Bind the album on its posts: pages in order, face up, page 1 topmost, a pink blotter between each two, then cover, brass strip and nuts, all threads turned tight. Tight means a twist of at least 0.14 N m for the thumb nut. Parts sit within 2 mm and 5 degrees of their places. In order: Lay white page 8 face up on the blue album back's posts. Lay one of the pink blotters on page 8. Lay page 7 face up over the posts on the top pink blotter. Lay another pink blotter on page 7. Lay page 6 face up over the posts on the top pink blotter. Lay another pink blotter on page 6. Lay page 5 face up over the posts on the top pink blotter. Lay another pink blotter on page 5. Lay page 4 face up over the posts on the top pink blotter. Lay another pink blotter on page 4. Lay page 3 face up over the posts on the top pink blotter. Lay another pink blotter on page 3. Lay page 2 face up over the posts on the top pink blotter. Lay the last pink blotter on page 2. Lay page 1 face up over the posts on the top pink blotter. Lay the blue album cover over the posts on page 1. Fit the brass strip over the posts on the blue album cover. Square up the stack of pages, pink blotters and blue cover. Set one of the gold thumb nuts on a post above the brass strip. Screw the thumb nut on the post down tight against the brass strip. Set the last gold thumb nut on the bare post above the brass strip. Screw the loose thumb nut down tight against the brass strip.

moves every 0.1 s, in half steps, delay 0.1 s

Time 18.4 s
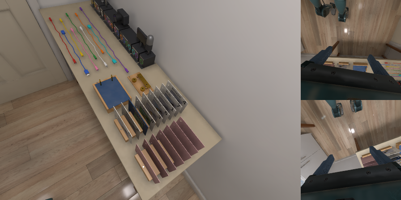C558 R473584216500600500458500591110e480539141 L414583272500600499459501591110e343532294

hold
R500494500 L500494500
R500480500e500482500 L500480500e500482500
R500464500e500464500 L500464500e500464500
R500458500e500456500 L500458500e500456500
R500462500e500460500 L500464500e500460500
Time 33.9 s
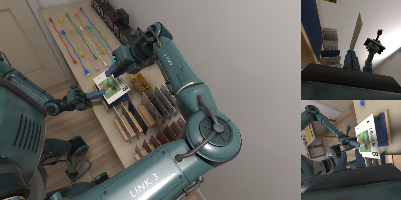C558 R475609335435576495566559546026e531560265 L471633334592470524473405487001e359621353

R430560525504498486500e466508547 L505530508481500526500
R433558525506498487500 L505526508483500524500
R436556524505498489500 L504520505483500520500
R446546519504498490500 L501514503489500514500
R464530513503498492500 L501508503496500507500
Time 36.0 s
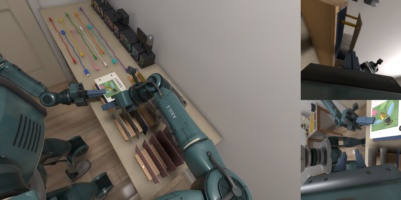C558 R477625310424565499550559563026e540575243 L469644341597497524496400506001e353614356

R560506422507502497500
R561510425508506486500
R561512425508508479500
R559512431510510473500
R558514437508510468500
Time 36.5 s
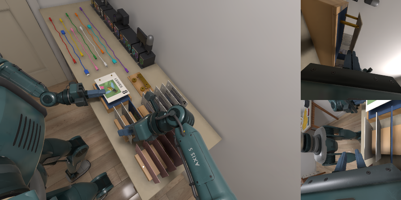C558 R494628289431572508558548565026e542573215 L469644341597497524496400506001e353614356

R556514440507510466500
R555514442508510468500
R555514442508510468500
R553514441507510466500
R554512439507510466500
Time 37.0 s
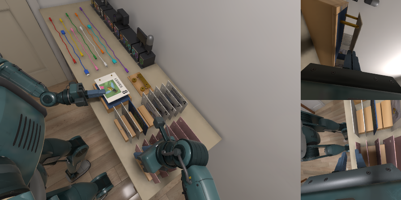C558 R509631273458589521576521561026e535568190 L469644341597497524496400506001e353614356

R553510441507510469500
R542508455506506478500
R527506472504504486500
R513504487501502491500
R502500497499500497500
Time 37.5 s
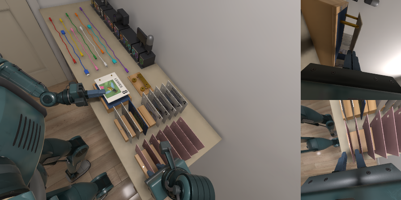C558 R520634261480594528582500557026e524567172 L469644341597497524496400506001e353614356

R500500500
hold
hold
R500508500 L500506500
R500518500 L500514500
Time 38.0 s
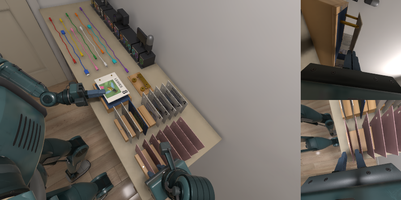C558 R520634261480594528582500557026e524566172 L469644341597497524496400506001e353614356

R500532500 L500518500
R500542500 L500518500
R500536500 L498516499
R500524500 L498514499
L500510500
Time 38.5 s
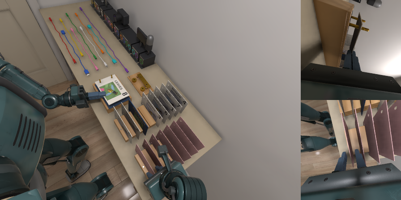C558 R521643261480594528582500557026e525568174 L469649341597497524496400506001e354616355

R500504500
hold
R500500500500500500474 L500500500500500500510
L500500500500500500507
hold
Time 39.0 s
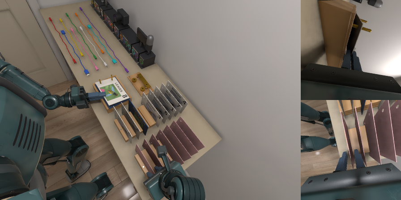C558 R520644261480594528582500557018e525568174 L469650341597497524496400506007e354617355

hold
hold
hold
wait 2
R500486500 L500500493
R500468500 L502500482
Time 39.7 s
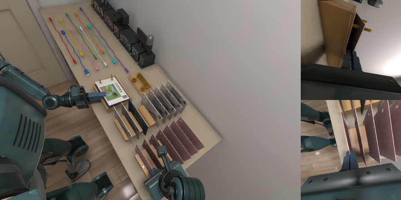C558 R521644261481594528582500557001e525568174 L469650341597497524496400506006e354617355

R500440500 L504500467500498500500
R499416502 L506498457e509520482
R500404500 L504498455
R499402502 L503496462501500498500
R495408509499500502500 L500492474505500491500
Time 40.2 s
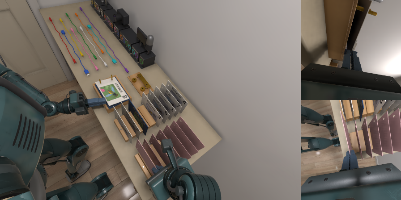C558 R521626261481594528582500557001e523566171 L470650332597498525496400506006e356621351

R490418520497500505500 L496484488511500486500
R478446543493500512500e545480553 L494476499516498482500e501504498
R463472567491500515500 L491468504520498475520e508504503
R457488581487500518500 L491466504522500471500
R453498588486500522500 L489464503522500471500
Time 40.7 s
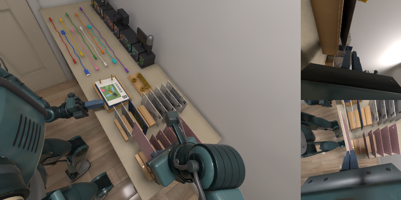C558 R515607270474594524582508557001e531561181 L469644329595480525481402493012e357623349

R452500590486500522500 L489464503521500470500
R450498589487500520500 L487466502522500471500
R450498589487500520500 L487466502522498471500
R450498589487502520500e513498616 L487466502522498471500
R450498589487502520500e503498613 L487466502521500473500
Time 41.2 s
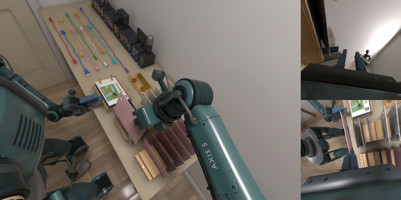C558 R501607294456589510578533554001e543559215 L465634330585451519456414473026e360624350

R452498590487500520500e494506612 L486468501521500473500
R452498590487500520500e487516609 L488472500519498474500
R451498587487500520500e478514604 L490478501515498479500
R453496584489500521500 L494486501510500487500
R457498577489500517500 L500492500
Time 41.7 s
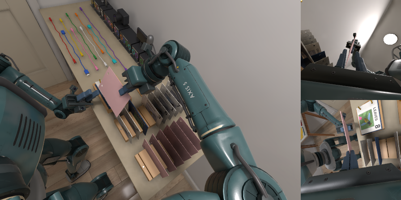C558 R487606319439579499569554548001e540561246 L462626330570429508438434458026e364625351

R470498557493500512500 L507490500501500498500
R483498532495502509500 L515482502
R493498515 L527472502
L534466502e515496509
L527472502e515498509
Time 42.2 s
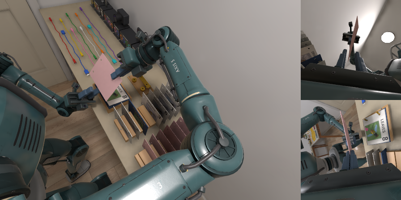C558 R480605332431572494563565543001e534564261 L465622330569428507437436457026e366625352

L518482502
L509492501
hold
hold
L500500500500500500474
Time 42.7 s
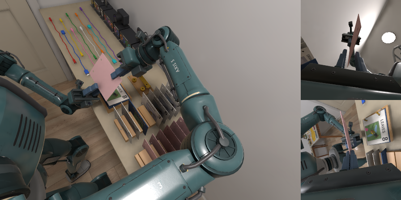C558 R480605332431572494563564543001e534564261 L469617330569428507437436457026e368625353

hold
hold
hold
hold
hold
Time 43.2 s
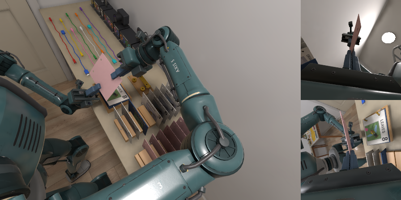C558 R480605332431572494563564543001e534564261 L469617330569428507437436457001e368625353

hold
hold
R500500500500500500525
hold
hold
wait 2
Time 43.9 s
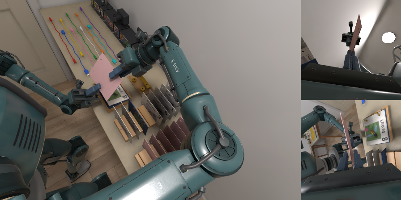C558 R480605332431572494563564544022e534564261 L469617330569428507437436457000e368625353

hold
R509492501 L496506500499500502500
R525474501 L488516500498500503500
R529468502 L489524503492500509500
R520480503 L499524506488500516500
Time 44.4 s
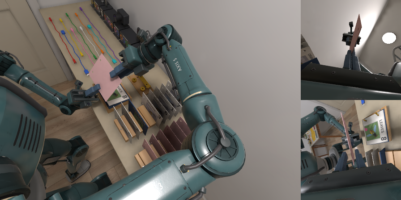C558 R483603332431572494563564543026e534563261 L468619330570429507438435457000e367625353

R507492500 L506522509485500521500
L507524511480500525500
R497502501 L507528511479502527500
R493506503 L508530510479502527500e483486504
R480518509500500496500 L508528510479500527500e485486505
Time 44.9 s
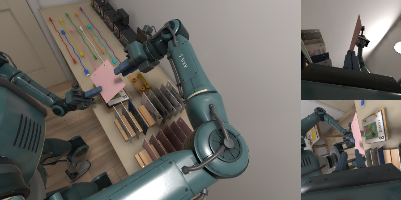C558 R485600332431572494563564544026e534562260 L469626333583446517452417470000e362623352

R461534514503498492500 L506528509479500527500
R444548519504498490500 L505530510480500525500
R434556523505498489500 L505530510480502525500
R430560525506498487500 L505528510479502527500
R429560527504498486500 L505528510479500527500
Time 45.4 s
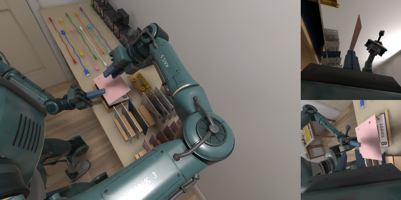C558 R473610336436577495567559546026e530564267 L471634335593472524474404489000e357620353

R433558525504498486500 L505526508483500524500
R437554522505498489500 L504522505485502521500
R446544519504498490500 L502516504489502514500
R464530513503498492500 L501508503496500507500
R481516507 L499504502498500503500
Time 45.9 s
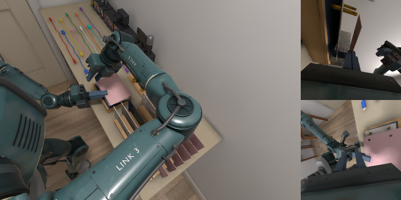C558 R455625342446584496572549549026e520568278 L472640337597496525495400505000e354618353

hold
hold
hold
hold
R513500498502498504500 L497500505
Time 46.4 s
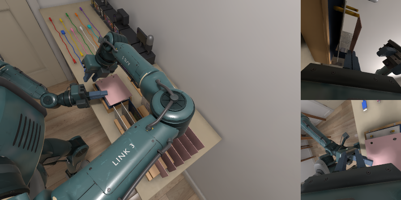C558 R453627343447585497572547550026e519568280 L472641337597498525496400506000e354617354

R528498496505496508500 L494500510
R554498493505494515500 L492502514
R573496489506492520500 L491502515
R587496485508490526500 L491504515
R592494484507490528500 L490506513
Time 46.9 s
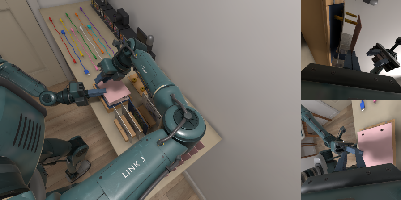C558 R466627341437577497563554556026e525573273 L470641341597498525496400506000e353615355

R594496485508492526500 L492512509
R594496485510494522500 L498516503
R596498486510496514500 L500512500
R596502489510500504500 L500506500
R598508490510504492500
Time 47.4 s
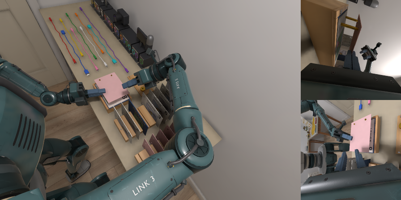C558 R493625338423564499549559564026e530580264 L469644342597498525496400506000e352614355

R598512490510508480500
R595514491511510471500
R587516493510512469500e522470469
R580516493508512468500e519472469 Le503498507
R576514495508510465500
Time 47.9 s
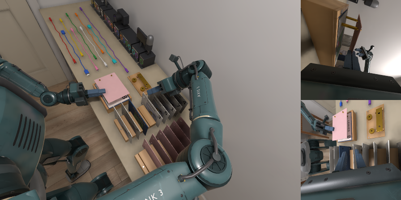C558 R518629336439578513565540564026e535576257 L469644342597498525496400506000e352615355

R574514494509510466500
R574514494509510466500
R577512493509510466500
R574510494508510468500
R558510494506508475500
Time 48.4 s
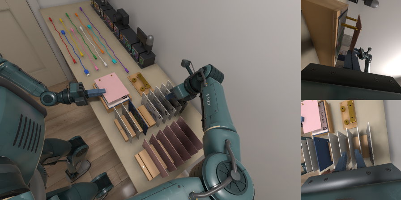C558 R540633334469592525580511560026e539571249 L469644342597498525496400506000e353614356

R540506496504506482500
R520504498
hold
R500500500
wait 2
R500508500 L500506500
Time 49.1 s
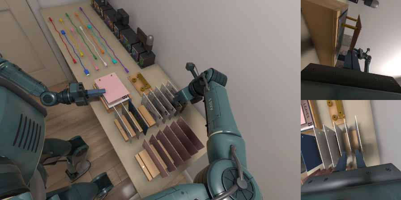C558 R547634334480594528582500557026e540570246 L469644342597498525496400506000e353614356

R500518500 L500514500
R500534500 L500518500
R500542500 L500518500
R497536501 L500518500
R497522501 L500514500
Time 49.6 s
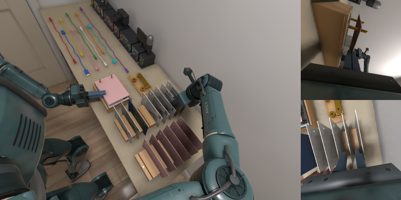C558 R547642334480594528582501557026e539573247 L469648342597498525496400506000e354616355

R500510500 L500508500
hold
R500500500
R500500500500500500474 L500500500500500500510
R500500500 L500500500500500500508
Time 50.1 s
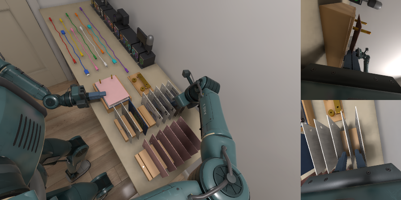C558 R547643334480594528582500557025e539575247 L469650342597498525496400506000e354616355

hold
hold
hold
hold
hold
hold
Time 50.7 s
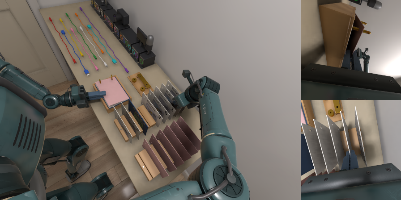C558 R547643334481594528582500557001e539575247 L469650342597498525496400506006e354616355

R498484499 L501502491
R498466499 L503502480
R500436500 L503500464
R500412500 L503500453
R500398500500500500500 L503498453501500498500
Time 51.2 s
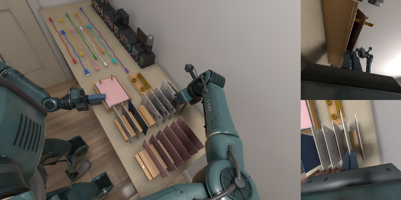C558 R547633334480594528582500557001e540571246 L470650337597498525496400506007e354618353

R497398501e501446494 L504494460502500497500
R487406502498500503500e498450499 L499488476506500490500
R472422499495500509500e496462502 L495478490513500482500
R442450499489500514500 L494472499519500477500
R413476500485500521500 L492466502521498473519
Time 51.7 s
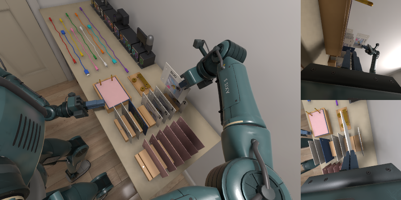C558 R542609334477594526582505556001e540558245 L469646330596487525487401498007e356622348

R395492499483500527500 L489464503522498471500
R389496497482500529500 L488464500522500471500
R389498497480500528500 L487464499523500470500e516504508
R390498500480500528500 L487464502523498470500e518506509
R388498499482500529500 L487464502522498471500e517506506
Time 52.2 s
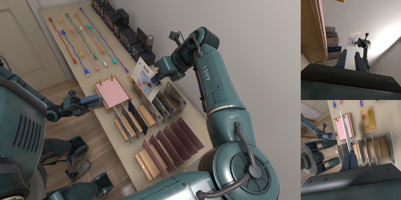C558 R513607333454588510578534553001e538558251 L466637330588456520461411477026e359623349

R388496499482500529500 L487464499522500471500
R393494498483500527500 L487466499522500471500
R402496498484500526500 L488468500521498473500
R427498500487500520500e489512521 L496468500516498477500
R453498499493498512500 L507468500512500484500
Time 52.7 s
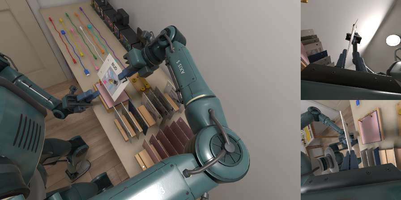C558 R484606332434575496566561545001e535563259 L462627330573432510441431459026e363625351

R479498499497500505500 L522464502
L533462504501500498500
L529468502
L519480500
L509492501
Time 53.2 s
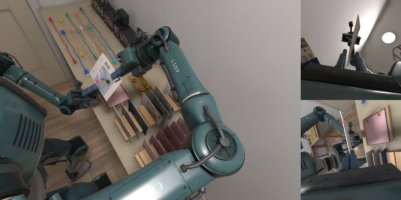C558 R480605332431572494563564543001e534564261 L468618330569428507437436457026e367625352

R500500500
hold
L499500502500500500474
hold
L500500500
hold
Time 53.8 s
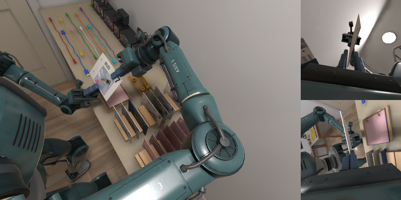C558 R480605332431572494563564543001e534564261 L469617330569428507437435457015e367625352

hold
hold
hold
hold
R499500502500500500525
hold
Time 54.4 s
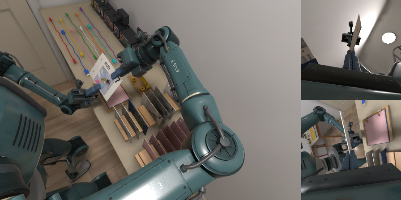C558 R480605332431572494563564544001e534564261 L469617330569428507437436457001e367625352

R500500500
hold
hold
hold
R509490501 L496506500
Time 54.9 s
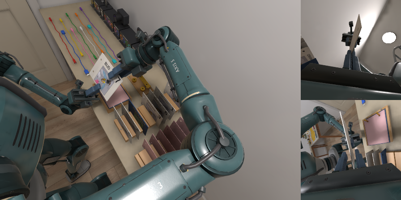C558 R480605332431572494563564544026e534564261 L469617330569428507437435457001e367625352

R525474501 L488516500498500503500
R529470502 L489522503492500509500e489496503
R520478503 L499524506488500516500
R507490500 L506524509485500521500
L508526510481500523500
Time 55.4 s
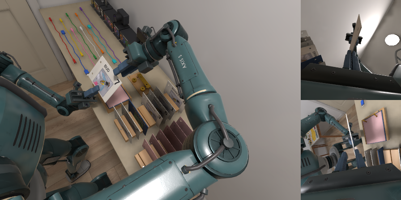C558 R485600332431572494563564544026e534562260 L468622331574433510442429460001e365625352

R497502501 L508528510479502527500
R493508503 L507528511479502527500
R480520509500500496500 L507528511479500527500
R461534514503498492500 L507528511479500527500e485488505
R444546519504498490500 L505528510480502525500
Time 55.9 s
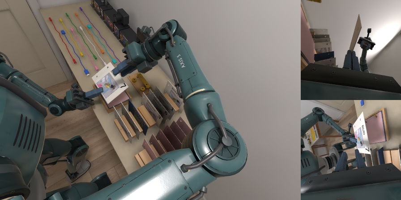C558 R483602333432573494564563544026e533562262 L470629334588456520461411477001e359622352

R434556523503498488500 L505530510479502527500
R430558525504498486500 L506530509479500527500
R429560524506498487500 L505528508480500525500
R433558525506498487500 L505526508483500524500
R436556524505498489500 L503522507485502521500
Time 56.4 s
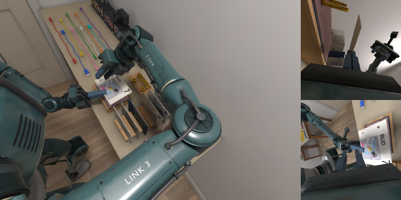C558 R465617339441580495569554548026e527566272 L472637336595484525484401497001e355619352

R447544521504498490500 L502516504489502514500
R466530514503500492500 L501508503
R482516506 L501502503498498503500
R493506500
L501500498500500500500
